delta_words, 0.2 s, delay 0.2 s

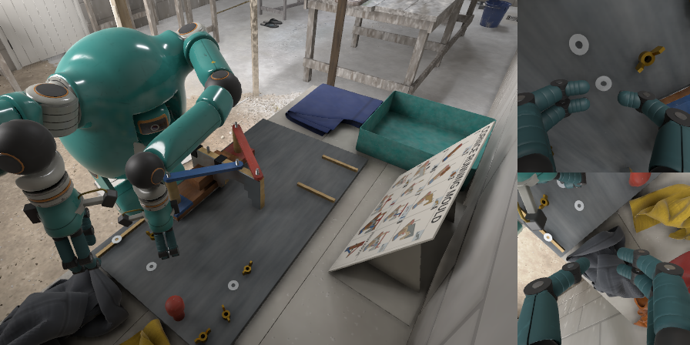R -313 488 334, -1 100 0, 31 0 -95, 34, tips 0 -27 145, 12 25 146, -12 24 146. L -226 646 460, 0 100 -1, -30 1 95, 31, tips 0 25 129, 12 -24 130, -12 -24 130. Base. Camera 686, -1 67 74, 100 2 0

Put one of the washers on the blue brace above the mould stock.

R right 0 open 1t500500500i500500500m500500500 L down 26 away 1 tipaway 0 open 1t500500500i500500500m500500500
